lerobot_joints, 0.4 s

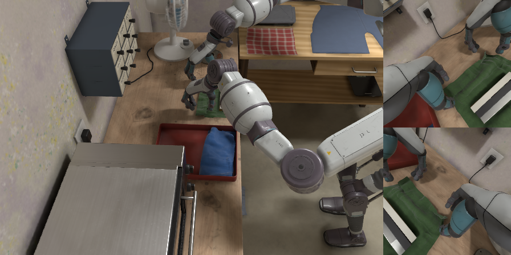R joints 98 52 -79 97 64 -57 33, 798 -224 872, -10 3 -99, 95 29 -9, 57, tips 21 21 153, 30 98 154, 6 99 154. L joints 88 26 -66 95 45 -77 46, 790 -29 875, -11 -3 -99, -96 28 10, 55, tips 21 -21 153, 30 -97 155, 6 -95 154. Torso joints 435. Base. Camera 700 984 1855, 9 -67 -74, -100 -9 -4
{"right_j1.pos": 97.7, "right_j2.pos": 52.1, "right_j3.pos": -79.1, "right_j4.pos": 97.2, "right_j5.pos": 63.8, "right_j6.pos": -57.4, "right_j7.pos": 32.8, "right_grip.pos": 48, "right_thumb_x.pos": 21.1, "right_thumb_y.pos": 20.9, "right_thumb_z.pos": 153.2, "right_index_x.pos": 29.8, "right_index_y.pos": 98.2, "right_index_z.pos": 154.1, "right_middle_x.pos": 6.1, "right_middle_y.pos": 98.7, "right_middle_z.pos": 154.3, "left_j1.pos": 88.4, "left_j2.pos": 26.3, "left_j3.pos": -66.1, "left_j4.pos": 95.0, "left_j5.pos": 44.8, "left_j6.pos": -76.6, "left_j7.pos": 46.3, "left_grip.pos": 46, "left_thumb_x.pos": 21.3, "left_thumb_y.pos": -20.5, "left_thumb_z.pos": 153.3, "left_index_x.pos": 29.8, "left_index_y.pos": -96.5, "left_index_z.pos": 154.6, "left_middle_x.pos": 5.7, "left_middle_y.pos": -95.4, "left_middle_z.pos": 154.3, "t1.pos": 435.3, "forward.pos": 0.0, "left.pos": 0.0, "turn_left.pos": 0.0}

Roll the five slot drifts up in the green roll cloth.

{"right_j1.pos": 92.9, "right_j2.pos": 59.2, "right_j3.pos": -77.5, "right_j4.pos": 110.6, "right_j5.pos": 49.2, "right_j6.pos": -50.1, "right_j7.pos": 46.3, "right_grip.pos": 46, "right_thumb_x.pos": 21.0, "right_thumb_y.pos": 20.2, "right_thumb_z.pos": 153.4, "right_index_x.pos": 30.1, "right_index_y.pos": 96.1, "right_index_z.pos": 154.5, "right_middle_x.pos": 6.1, "right_middle_y.pos": 95.0, "right_middle_z.pos": 154.4, "left_j1.pos": 84.1, "left_j2.pos": 30.9, "left_j3.pos": -66.6, "left_j4.pos": 107.8, "left_j5.pos": 31.9, "left_j6.pos": -73.6, "left_j7.pos": 55.6, "left_grip.pos": 46, "left_thumb_x.pos": 21.4, "left_thumb_y.pos": -20.7, "left_thumb_z.pos": 153.3, "left_index_x.pos": 29.8, "left_index_y.pos": -95.9, "left_index_z.pos": 154.6, "left_middle_x.pos": 5.7, "left_middle_y.pos": -95.3, "left_middle_z.pos": 154.4, "t1.pos": 435.8, "forward.pos": -0.2, "left.pos": 0.0, "turn_left.pos": 0.0}
